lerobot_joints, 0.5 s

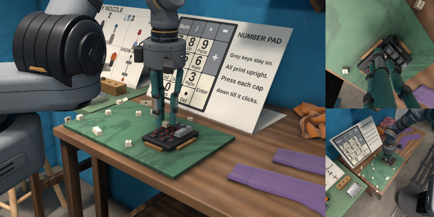R joints 52 -53 32 112 -11 41 -84, 502 -123 839, 0 0 -100, 96 -27 0, 27. Torso joints 703. Camera -237 -482 1197, 83 41 -37, 44 -90 1
{"j1.pos": 52.3, "j2.pos": -52.8, "j3.pos": 32.5, "j4.pos": 112.3, "j5.pos": -11.1, "j6.pos": 41.2, "j7.pos": -84.4, "grip.pos": 21, "t1.pos": 703.4}

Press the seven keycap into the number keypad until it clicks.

{"j1.pos": 52.6, "j2.pos": -51.6, "j3.pos": 32.8, "j4.pos": 112.2, "j5.pos": -13.6, "j6.pos": 42.6, "j7.pos": -84.6, "grip.pos": 21, "t1.pos": 703.4}
